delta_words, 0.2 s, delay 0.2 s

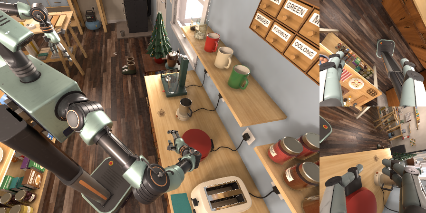R 66 868 466, -41 50 76, 8 -81 57, 43, tips 0 -31 145, 12 29 146, -12 29 146. L -592 542 845, 0 100 0, 83 0 -56, 126, tips 0 75 145, 12 -74 147, -12 -74 147. Camera 1068, 0 77 63, 100 0 0

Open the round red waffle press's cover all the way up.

R right 4 down 94 near 22 tipaway 4 cw 29 tipright 3 open 1t500500500i500501500m500501500 L left 2 tipaway 0
